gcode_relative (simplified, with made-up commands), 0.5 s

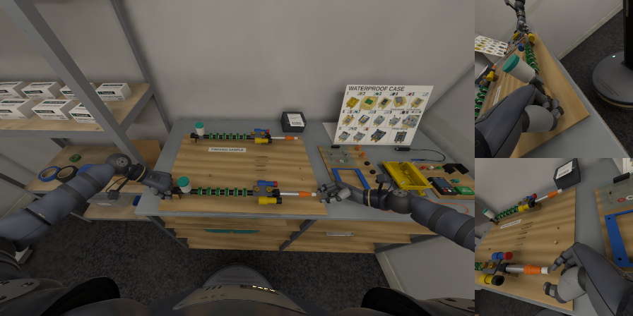R 422 -318 56, -17 86 -47, 94 0 -34, 14, tips 15 26 124, 15 67 125, 7 43 70, -10 41 63, -22 40 57. L 428 305 16, 0 0 -100, 0 100 0, 0, tips 35 -65 102, 21 -42 64, 6 -40 64, -10 -37 59, -22 -37 55. Base. Head 2 50. Camera 127 2 630, 64 2 -77, 3 -100 0

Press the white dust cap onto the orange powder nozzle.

T1 G91 G1 X-6.0 Y0.0 Z2.2 A0.0 B0.0 C0.0 S13.7
T1 M100 (middle) 0.0 0.0 1.3
T1 M100 (ring) 0.2 -0.8 2.9
T1 M100 (little) 0.1 0.0 2.4
T2 M100 (middle) 0.1 0.4 -0.5
